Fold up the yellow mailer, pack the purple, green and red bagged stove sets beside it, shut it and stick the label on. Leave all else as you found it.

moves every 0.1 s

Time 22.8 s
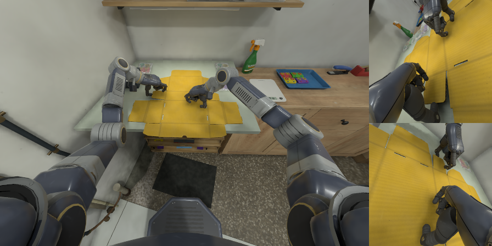C553 R514629369499600501412499548034t516513609i515580610m506544575r490540566l479539560e586588299 L461626390507598517406513467036t514488610i515419610m506457574r490460566l479461560e436599303

Rt503498502 L507488500t502497499
L509486500t502497499
L512485499
R501510498 L515485499t502497499
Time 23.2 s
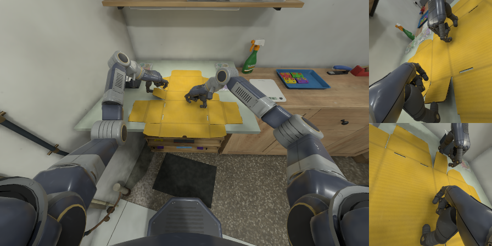C553 R514629370499600501412499548034t516513609i515580611m506544575r490540566l479539560e586588299 L464620390507598517406513467034t515487609i515419610m506457574r490460566l479461560e437597304

L517489499498501497500
L517492499496500495500t502498499
L520491500494499491500
L524490501493497489500
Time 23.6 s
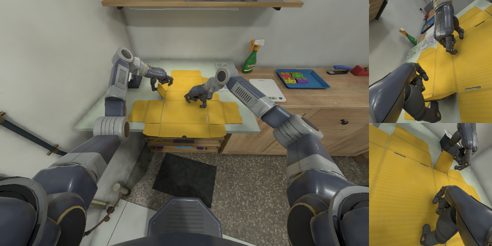C553 R514629370499600501412499548034t516513609i515581611m506544575r490540566l479539560e586588299 L472616390517598511408520466032t517485608i515419610m506457574r490460566l479461560e440594306

L527494500496496489500t501500500
L527499500501495491500t500500501
L525508500504495491500t500501501
L522516500505495490500t499501501
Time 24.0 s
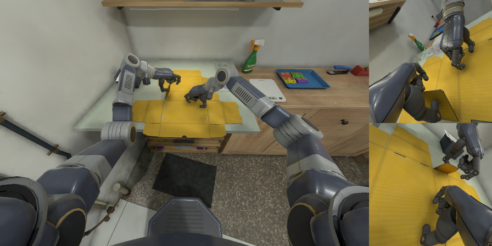C553 R514629370499600501412499548034t516513609i515581611m506544575r490540566l479539560e586588299 L484617390530594514415533460033t517486609i515419610m506457574r490460566l479461560e444599304

Ri499502501 L514523500504494491500t499500500
L507525500504494493500t498500500
L503518500503496496500
L501507500501498498500t499501501
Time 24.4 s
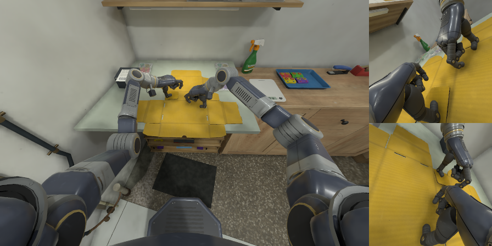C553 R514629370499600501412499548034t516513609i515581610m506544575r490540566l479539560e586588299 L487624391537591521421542456033t515485609i515419610m506457574r490460566l479461560e447608298

hold
L500500500
L498488500498501502500t500502501
L495475501497501505500
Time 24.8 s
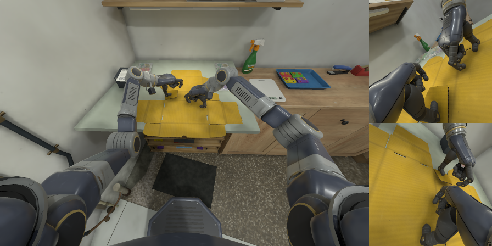C553 R514629370499600500412499548034t516513609i515581610m506544575r490540566l479539560e586588299 L487621390535592519420540455034t515487610i515419610m506457574r490460566l479461560e447607298

L487470501497500507500
L479474501496500507500
Rt503497502 L473479501496500507500
L473484501496500507500t500499500
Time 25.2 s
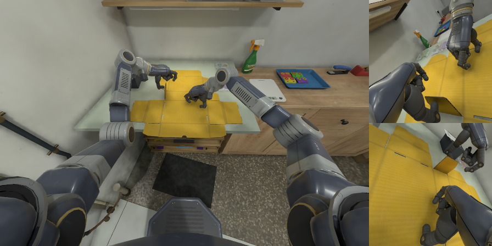C553 R514629370499600500412499548034t516513609i515581610m506544575r490540566l479539560e586588299 L477611391525596514416529453034t515487610i515419610m506457574r490460566l479461560e443599304

L482492500
hold
L500500500
hold
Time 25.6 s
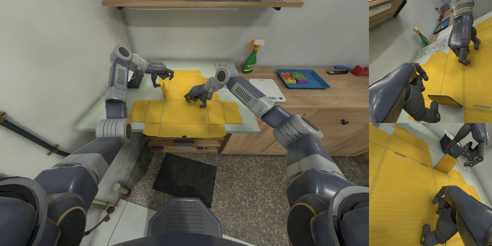C553 R514629369499600500412499548034t516513609i515581610m506544575r490540566l479539560e586588299 L474609391523597512416526453034t515486610i515419610m506457574r490460566l479461560e441596305

hold
hold
R503493500i499501501e502493502 L502489485499500503500e496504497
R507478503501500500500e505486503 L505480471497500506500
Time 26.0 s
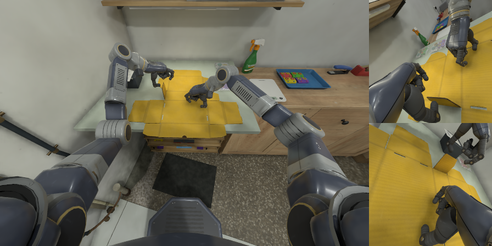C553 R515627369500600500412500548037t518511611i515582611m506544575r490540566l479539560e586587299 L474606386520597511415523453034t515486610i515419610m506457574r490460566l479461560e440597304

R519475512505498502500t500500501i500499500 L515488466495501509500
R531484519507495502500t497502499i500499499 L526501466494502511500
R537491524508494502500t497502498 L530509468493503512500
R537494525508494503500 L527513472494502511500
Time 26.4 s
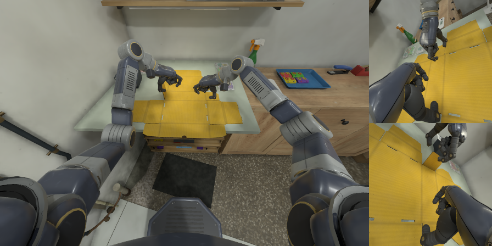C553 R527620379496599510409492541035t516513610i515581611m506544575r490540566l479539560e589584299 L484607373504600502411505454034t515486610i515419610m506457574r490460566l479461560e443601302

R537497523507495502500 L516525482496501507500
R536502520506496501500 L505536493
R530513514504497501500 L500542498
R523522508e497503500 L499540499
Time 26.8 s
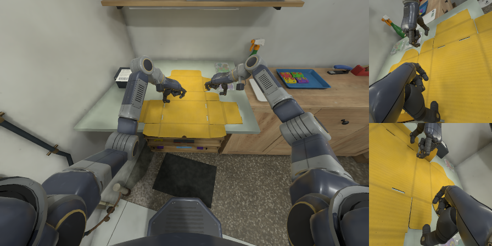C553 R542624387493598517407487536035t515513609i515581610m506544575r490540566l479539560e589585298 L487623369500600500411500454034t515486610i515419610m506457574r490460566l479461560e445608297

R513517503 L499525499
hold
hold
hold
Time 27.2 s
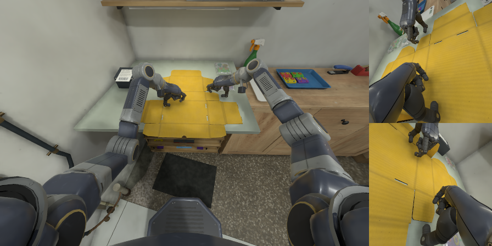C553 R544627388493598517407487536035t515513609i515581610m506544575r490540566l479539560e589586298 L487627369500600500411500454034t515486610i515419610m506457574r490460566l479461560e445611295

hold
L500500499
R499501499 L500502499
R499503499 L500506499
R498505498 L499509499
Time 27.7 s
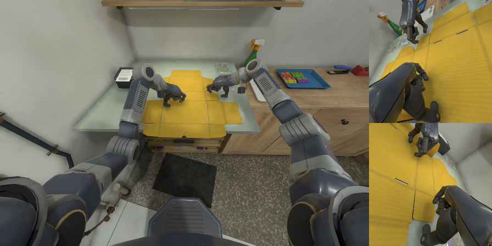C553 R544627388493598517407488536035t515513609i515581610m506544575r490540566l479539560e588586298 L487628369500600500411500454034t515486610i515419610m506457574r490460566l479461560e445611294

R498505498 L499510499
R498505499 L500511499i500501500
R499503500 L500511499
Lt501501501i500501501
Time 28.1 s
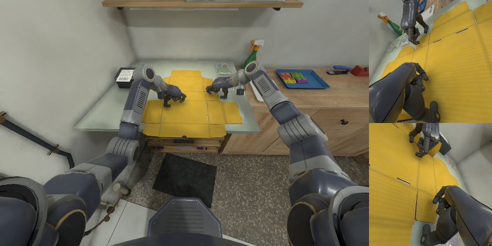C553 R543629388493598517407488536035t515513609i515581610m506544575r490540566l479539560e588587299 L487629370501600501411501454034t515486608i515419609m506457574r490460566l479461560e445612295

hold
hold
R497501500 Li500501502
R493502501t500500501 Lt501501502
R491502501
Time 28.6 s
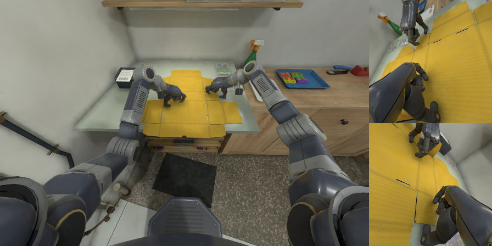C553 R542629389493598517407488536034t515513609i515581610m506544575r490540566l479539560e587587299 L487629371501600501411501454034t515487609i515420610m506457574r490460566l479461560e445612295

R492502500
R494501500
R495500500t501501500 Lt501500502
R495498500
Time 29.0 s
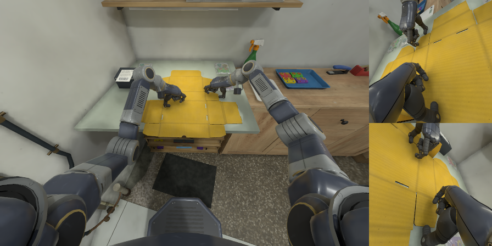C553 R541629389494598517407488536036t514512610i515581610m506544575r490540566l479539560e586587300 L487629371501600501411501454034t515487609i515420610m506457574r490460566l479461560e445612295

R495495500 Li499500502
R494491500t502503499
R494488499
R492486499 Lt501499502
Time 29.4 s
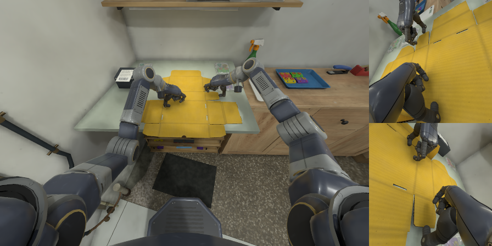C553 R540625388494598517407488536036t514511610i515581610m506544575r490540566l479539560e587586300 L486629371500600501411501454034t515488609i515421610m506457574r490460566l479461560e444612295

R489485500t502504498
R486484500t503504498
R483484500t503505498 Lt501498502i499499501
R480488500499500503500t504505498
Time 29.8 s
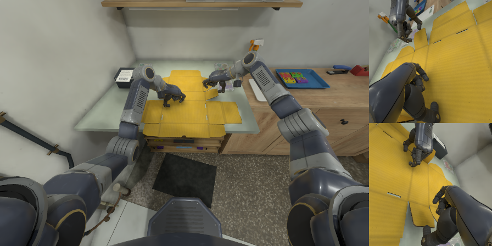C553 R537618389494598517407488536036t514512610i515581610m506544575r490540566l479539560e586583301 L486629371500600501411501454034t515488610i515421611m506457574r490460566l479461560e444612295

R477493500497500506500t504505498 L499512498i499498501
R474494501494501510500t504504498e487498507
R468495501493502513500t505504499e486499507
R463502501496503512500 Li499498501
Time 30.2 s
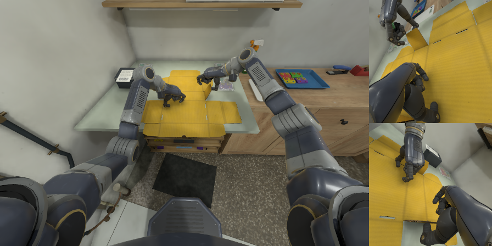C553 R526615389480598509410478539032t517516607i515581610m506544575r490540566l479539560e582581304 L486629371501600501411501454034t515487609i515420610m506457574r490460566l479461560e445612295

R469503503501505510500t503501501 Lt502497501i499498501
R475506501504506510500
R479514501505506510500t501500501
R486523501505506509500t500499501
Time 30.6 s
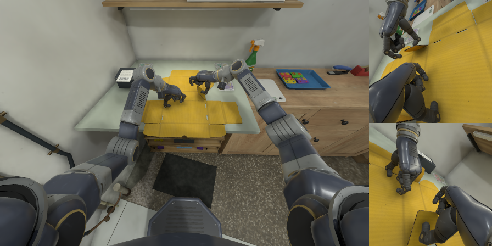C553 R515619390468593517418464544031t519516608i515581610m506544575r490540566l479539560e580590302 L487629371501600501411501454034t515487609i515420610m506457574r490460566l479461560e445612295

R492526501505506508500t499498501
R497517501503504505500t498498501
R499506501t498498501
Rt498498501
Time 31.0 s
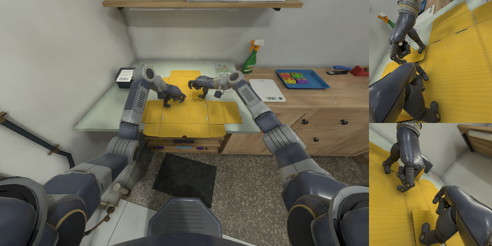C553 R514625390463590521423457547033t518515609i515581610m506544575r490540566l479539560e580598298 L487629371501600501411501454034t515487609i515419610m506457574r490460566l479461560e445612295

R500500500500500499500t498498501
R503488500499500497500t498497501 Lt502498502
R506474501497500496500e508479508
R513470500496500494500t499498500
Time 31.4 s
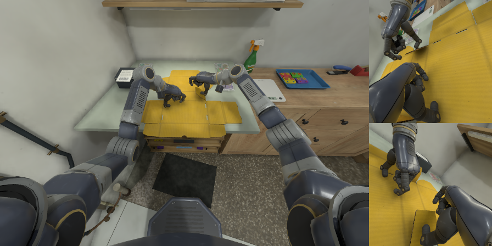C553 R516617390468593519421462548035t516512610i515581610m506544575r490540566l479539560e582593299 L487629371501600501411501454034t515487609i515420610m506457574r490460566l479461560e445612295

R520474500495500493500t499500500
R526480500495500493500
R527485500496500493500t500501500 Lt502498502
R517492500 Lt503498502
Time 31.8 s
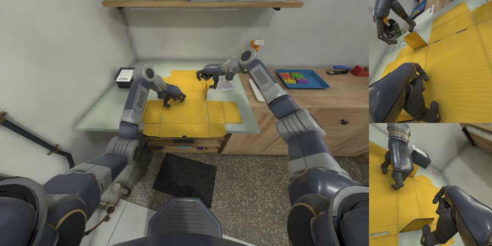C553 R527609390477596514418474550035t515513610i515581610m506544575r490540566l479539560e586584301 L487629371501600501411501454034t515487609i515420610m506457574r490460566l479461560e445612295

R506498500
hold
hold
hold
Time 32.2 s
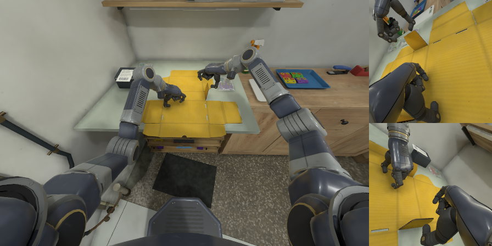C553 R527609390477596513418474550034t515513610i515581610m506544575r490540566l479539560e586583301 L487629371501600501411501454034t515487609i515420610m506457574r490460566l479461560e445612295

hold
Lt504498502
R499501501
hold
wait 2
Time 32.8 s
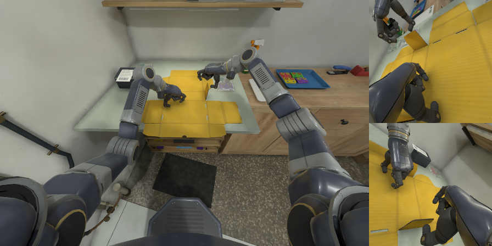C553 R527610390477596513418474550034t515513610i515581610m506544575r490540566l479539560e586583302 L487629370500600501411501455034t515487609i515420610m506457574r490460566l479461560e445612295

R503494477e520505487 Li499498501
R506488454501499501500e536513473
R505490442501499503500e537521464 Li499498502
R500498439501499504500e530526460
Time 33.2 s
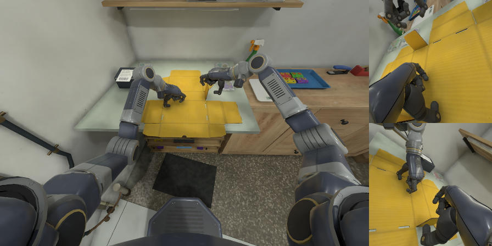C553 R529606371475596515418471549034t515513610i515581610m506544575r490540566l479539560e598588291 L486629371500600501411501454034t516487609i515420610m506457574r490460566l479461560e445612295

R494505439502500504500e523530457
R490509440503501505500e516533455
R486512443503503506500e509535454
R482514446503505506500e501536454 Lt504497502
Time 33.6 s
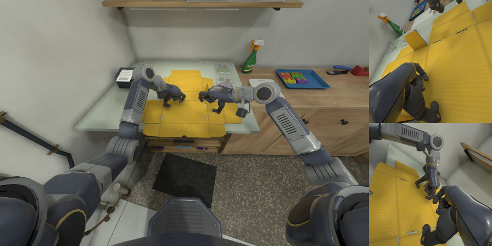C553 R524610346468593521422462550034t515513610i515581610m506544575r490540566l479539560e606602272 L486629371501600501411501454034t516487609i515420611m506457574r490460566l479461560e445612295

R479514448503506506500e493536453 Li499497501
R478514449503506506500e485537450
R479516457503507505500e478535451
R480518466503507504500
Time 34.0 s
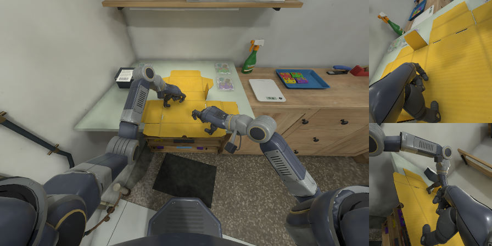C553 R515617326463588530432453556034t515513610i515581610m506544575r490540566l479539560e600619250 L486629371501600501411501454034t516486609i515419610m506457574r490460566l479461560e445612295

R481520477502506503500
R484522486501505502500
R490523494501503501500
R496523500
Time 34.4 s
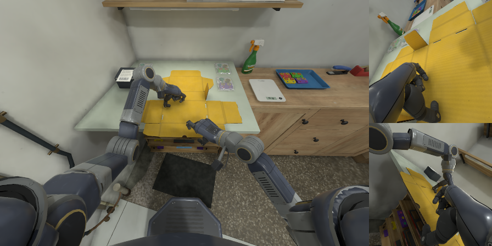C553 R509626321463586534437449559034t515513610i515581610m506544575r490540566l479539560e591626235 L487629371501600501411501455033t516486609i515419610m506457574r490460566l479461560e445611295

R499521504
R501517508 Lt504498503
R501510514
R500504519 Li500498502
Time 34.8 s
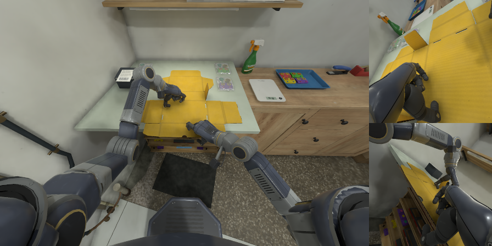C553 R509632326463586534437450559034t515513610i515581610m506544575r490540566l479539560e591626236 L486629371500600501411501454033t516486609i515419610m506457574r490460566l479461560e445611296

R499501514 Lt504499502
hold
R501500502500500500500 Li499499501
Rt498501499
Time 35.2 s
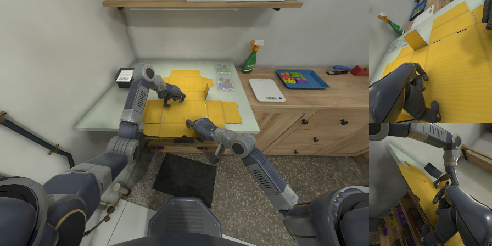C553 R509632328463587534436450559035t517513610i515581610m506544575r490540566l479539560e590626239 L486629371500600501411501454034t516487609i515420611m506457574r490460566l479461560e445611296

hold
hold
R501495500
R501490499
R500485499500498500500
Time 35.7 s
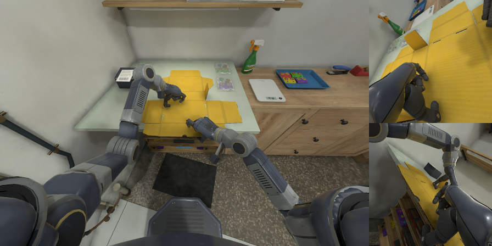C553 R509630328463586534437450559034t516513609i515581610m506544575r490540566l479539560e590626239 L487629371500600501411501454034t516487609i515420611m506457574r490460566l479461560e445611295

R500482500500497500500
R500479503500495500500
R500477506500492500500t498501500
R499477510500488500500
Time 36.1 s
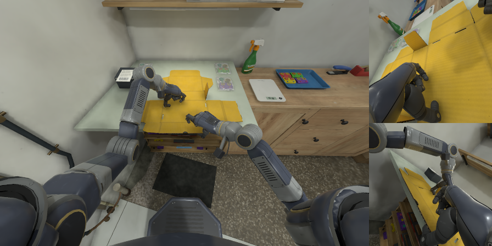C553 R509621328460587531432450554035t516512610i515581610m506544575r490540566l479539560e594623248 L486629371500600501411501454033t516486609i515419611m506457574r490460566l479461560e445611296

R498478516500485500500 Lt503500502
R497482522500484500500
R497488526500484500500t498503499
R498496528500486500500
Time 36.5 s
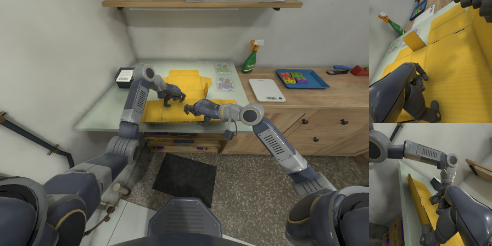C553 R508614336455587521422451538035t516513609i515581610m506544575r490540566l479539560e600612266 L486629371501600501411501454033t517486609i515419610m506457574r490460566l479461560e445611295

R499504529501487500500t497502499
R500511528501489501500 Lt503501502
R500515526500490501500 Li500500501
R500513517500493500500 Li500501501
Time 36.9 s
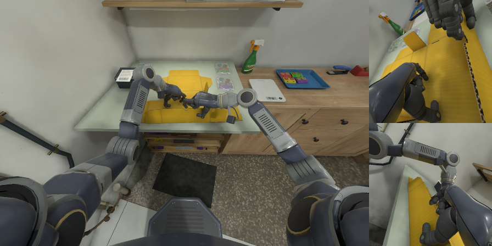C553 R507616347451586513417450524032t517516608i515581610m506544575r490540566l479539560e596608277 L486629371501600501411501454033t516486609i515419610m506457574r490460566l479461560e445612295

Rt496499501 Lt503502502
R501498490500504500500t496498501 Lt502502502
R501489474500508500500e514505478
R501490464500506500500t497497501e514507473 Li500501501
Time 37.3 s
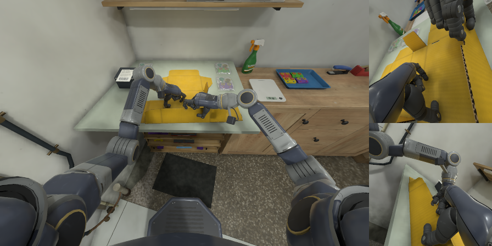C553 R507615343452587515418450527033t513515609i515581610m506544575r490540566l479539560e598609273 L487629371501600501411501454033t517486609i515419610m506457574r490460566l479461560e445611295

R500498462t500498501e508510472
R499502474t502499501 Lt502502503
R499501490500499500500
Rt502500500 Lt502503503
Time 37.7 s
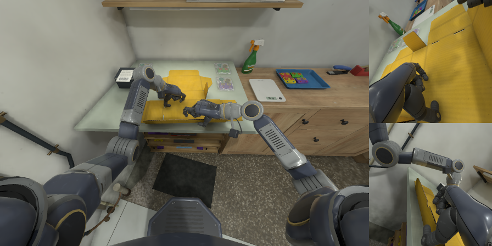C553 R507615332452586516418450528035t514513610i515581610m506544575r490540566l479539560e600612265 L487629371501600501411501454033t516486609i515419610m506457574r490460566l479461560e445612295

Li500501501
hold
R502500500
R511502501501498503500 L499513496t502503502
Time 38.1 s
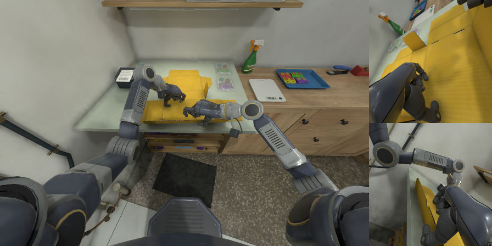C553 R508615332452587515418450528035t515513610i515581610m506544575r490540566l479539560e600612265 L487629371501600501411501454033t516486609i515419611m506457574r490460566l479461560e445612295

R522503502502496506500 L499515496i500501500
R526504503502495507500
R527504503502495507500
R528503503501496505500e501503491 Lt502503503
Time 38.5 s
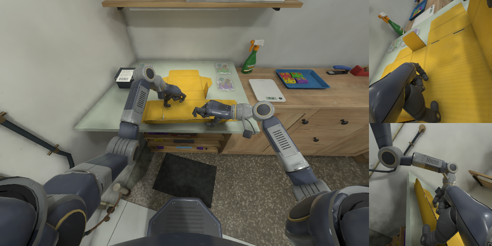C553 R518616334443581515422441521035t516513610i515581610m506544575r490540566l479539560e598617259 L487629371501600501411501454033t516486609i515420610m506457574r490460566l479461560e445612295

R529502503501497504500e505499493 Li500501501
R530502501
R531501501t499501499 Lt502504503
R525498506
